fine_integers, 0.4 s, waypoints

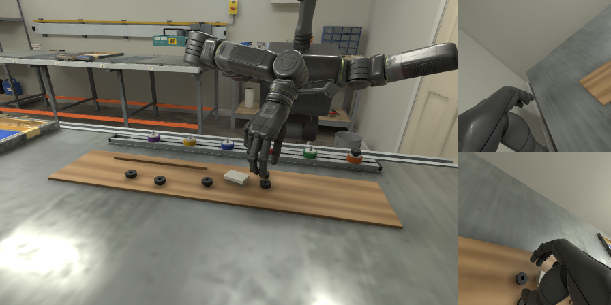R 648 -67 60, 0 0 -100, 91 -42 0, 49, tips 15 15 124, 24 78 125, 6 79 125, -10 40 66, -21 39 59. L 504 383 333, 0 0 -100, -100 0 0, 96, tips 15 12 123, 21 -106 124, 4 -106 125, -13 -107 122, -28 -104 102. Base. Camera 1186 -51 337, -89 -17 -42, -20 98 2
64821,-6730,6019,-26496,-16859,-2,4906,1491,1461,12437,2383,7841,12527,635,7894,12532,-978,4020,6633,-2085,3888,5941,50355,38310,33287,22198,-22184,52,9600,1506,1202,12308,2109,-10565,12424,400,-10619,12530,-1254,-10691,12154,-2814,-10436,10222,0,0,0

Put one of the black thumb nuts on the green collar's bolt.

64783,-6692,4386,-26497,-16863,1,3934,1491,1958,12436,2383,7341,12527,635,7394,12532,-983,4024,6650,-2055,3890,5942,50364,38302,33274,22199,-22184,39,9600,1506,1202,12308,2109,-10565,12424,400,-10619,12530,-1254,-10691,12154,-2814,-10436,10223,-6,12,2
